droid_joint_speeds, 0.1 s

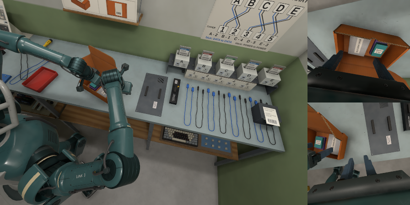R joints 141 42 -118 101 -62 72 24, 480 -162 182, 32 18 -93, 47 -88 -1, 30. L joints 141 8 -127 97 -59 61 72, 475 21 108, 34 3 -94, -5 100 1, 89. Torso joints 247. Base. Camera 210 -493 779, 46 25 -86, 59 -81 8

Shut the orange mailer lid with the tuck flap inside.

[0.00, -0.01, 0.00, -0.01, 0.01, 0.01, -0.01, 0.73, 0.39, -0.36, -0.52, -0.02, 0.70, -0.42, -0.42, 0.19, -0.004, 0.000, 0.000, 0.00]
